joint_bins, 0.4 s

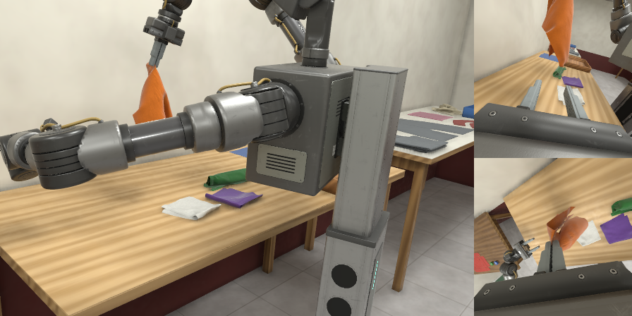R joints 142 6 -117 83 -55 45 24, 552 -16 1236, 20 24 -95, -41 -86 -30, 2. L joints 72 51 -83 79 -29 65 51, 561 218 997, -12 -99 -11, -99 12 0, 44. Torso joints 702. Base. Camera -280 1061 1346, 42 -86 -28, -89 -46 7

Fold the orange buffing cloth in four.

132 129 127 129 136 128 104 0 123 127 132 126 132 131 129 103 128 128 128 128
